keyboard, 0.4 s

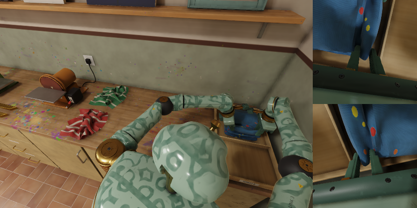R 544 657 476, 4 100 5, 27 -6 96, 22. L 417 654 510, 47 88 -3, -25 11 -96, 22. Base. Camera 738, -1 68 73, 100 1 0

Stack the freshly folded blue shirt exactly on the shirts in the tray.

R> a5 s18 k5 j1 z3 L> a6 r1 s18 k3 e1 j1 z3
